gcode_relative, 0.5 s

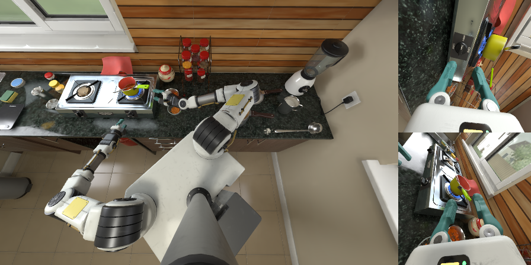R 496 -200 279, 92 36 -13, 28 -41 87, 30. L 592 58 125, 64 -63 -45, 32 -32 89, 30. Camera -17 -40 913, 26 -25 -93, -70 -71 0

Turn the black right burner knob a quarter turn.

T1 G91 G1 X-9.6 Y-1.9 Z1.4
T2 G91 G1 X-31.6 Y30.3 Z37.2
